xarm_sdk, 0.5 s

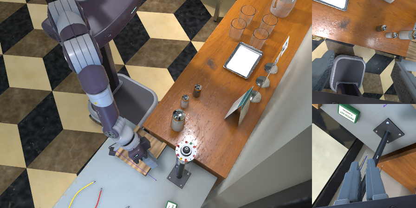R 552 -405 195, 66 0 -75, -57 65 -50, 13. L 379 239 443, 31 -26 -91, 3 -96 28, 94. Base. Camera 711 -598 1170, -26 37 -89, 84 54 -2
right.set_servo_cartesian([552.4, -405.0, 195.3, -146.1, 25.7, -122.6])
right.set_gripper_position(113)
left.set_servo_cartesian([378.8, 239.3, 443.1, 162.8, -16.8, 7.0])
left.set_gripper_position(850)
base.move(0.0, 0.0, 0.0)

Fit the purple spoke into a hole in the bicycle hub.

right.set_servo_cartesian([538.0, -417.7, 119.8, -163.8, 38.1, -156.9])
left.set_servo_cartesian([378.5, 239.3, 443.0, 162.7, -16.8, 7.0])
